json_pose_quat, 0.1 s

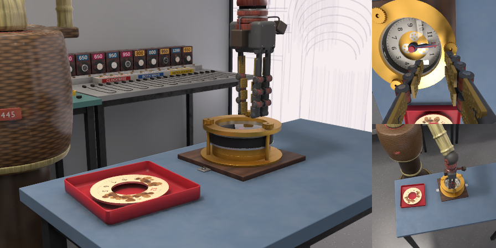R 503 480 137, 1 0 -100, 98 21 1, 37. Camera 1341 -67 334, -88 41 -23, 43 91 -1
{"arm": {"position": [0.503, 0.480, 0.137], "rotation": [0.004, 0.628, 0.779, 0.002], "gripper": 0.037}}

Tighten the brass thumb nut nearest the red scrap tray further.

{"arm": {"position": [0.465, 0.441, 0.137], "rotation": [0.003, 0.479, 0.878, 0.003]}}
